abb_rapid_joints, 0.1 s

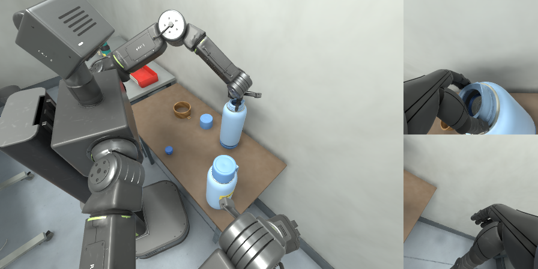R joints -63 71 91 126 87 -81 17, 358 -443 399, 0 0 -100, 100 0 0, 81, tips 13 -10 103, 18 89 104, 3 90 105, -11 90 102, -24 88 86. L joints 121 0 -136 81 101 -77 128, 576 67 303, 0 0 -100, -50 -86 0, 62, tips 13 -4 105, 20 -79 105, 6 -80 105, -8 -36 47, -18 -35 43. Torso joints 739. Base. Camera 185 -461 872, 24 58 -78, 93 -38 0
T_ROB_R: MoveAbsJ [-63.4,70.6,90.7,126.2,87.4,-80.6,17.0], vmax, fine, tool0;
T_ROB_R: g_MoveTo 80.6;
T_ROB_R: Set_thumb [12.5,-10.4,103.3];
T_ROB_R: Set_index [17.8,89.0,104.3];
T_ROB_R: Set_middle [3.3,89.6,105.3];
T_ROB_R: Set_ring [-10.5,89.9,102.2];
T_ROB_R: Set_little [-23.7,87.8,85.8];
T_ROB_L: MoveAbsJ [120.6,-0.2,-135.9,80.8,100.7,-77.3,127.7], vmax, fine, tool0;
T_ROB_L: g_MoveTo 62.5;
T_ROB_L: Set_thumb [13.4,-3.9,104.6];
T_ROB_L: Set_index [20.4,-78.5,105.4];
T_ROB_L: Set_middle [5.5,-79.5,105.2];
T_ROB_L: Set_ring [-8.4,-35.8,47.1];
T_ROB_L: Set_little [-18.3,-35.1,42.8];
Set_torso [739.2];
Set_base [0.0,0.0,0.0];

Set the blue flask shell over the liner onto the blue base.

T_ROB_R: MoveAbsJ [-63.4,70.6,90.7,126.1,87.4,-80.6,17.0], vmax, fine, tool0;
T_ROB_L: MoveAbsJ [118.7,-0.5,-136.3,80.5,99.6,-76.4,128.9], vmax, fine, tool0;
T_ROB_L: g_MoveTo 47.7;
T_ROB_L: Set_thumb [15.9,-40.4,97.1];
T_ROB_L: Set_index [18.6,-57.9,105.0];
T_ROB_L: Set_middle [5.5,-63.1,103.8];
T_ROB_L: Set_ring [-8.5,-35.6,46.9];
T_ROB_L: Set_little [-18.0,-35.1,42.7];
